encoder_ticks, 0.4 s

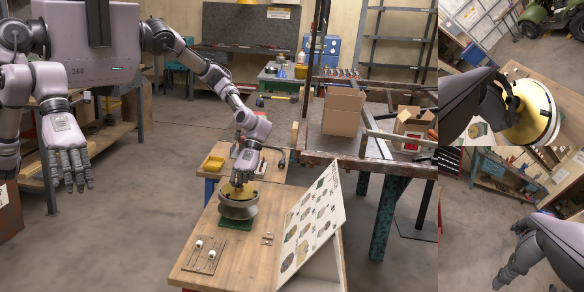R joints 24 16 127 -163 112 -169, 476 -198 399, 0 0 -100, 100 0 0, 96, tips 15 -12 123, 26 105 124, 5 106 125, -16 106 122, -40 102 103. L joints -25 58 111 84 -54 -60, 320 402 148, 0 1 -100, -44 90 1, 6, tips 16 -31 108, 22 -60 108, 5 -45 63, -12 -43 56, -28 -40 51. Torso joints 619. Base. Camera 1278 -399 778, -75 55 -36, 58 82 4
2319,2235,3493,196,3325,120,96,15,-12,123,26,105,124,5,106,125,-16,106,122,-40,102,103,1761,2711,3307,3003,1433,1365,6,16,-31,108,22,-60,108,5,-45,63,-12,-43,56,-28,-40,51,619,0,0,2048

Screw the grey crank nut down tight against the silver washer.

2319,2235,3493,197,3325,121,96,15,-12,123,26,105,124,5,106,125,-16,106,122,-40,102,103,1925,2605,3217,3013,1089,1070,7,16,-30,108,22,-61,108,5,-44,63,-12,-42,56,-27,-40,51,620,0,0,2048
